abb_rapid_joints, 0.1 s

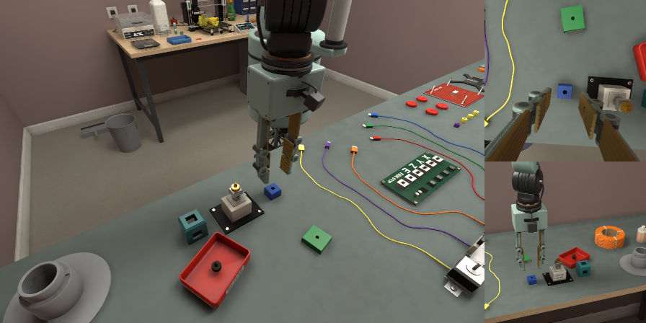R joints -50 42 130 -4 8 148, 410 443 96, 1 0 -100, 100 -8 1, 54. Torso joints 229. Camera 718 767 487, -42 -64 -64, -83 56 -1
MoveAbsJ [-49.7,41.7,129.7,-3.7,8.1,147.9], vmax, fine, tool0;
g_MoveTo 54.1;
Set_torso [229.2];

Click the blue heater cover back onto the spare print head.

MoveAbsJ [-49.4,44.3,129.5,-1.3,6.0,142.2], vmax, fine, tool0;
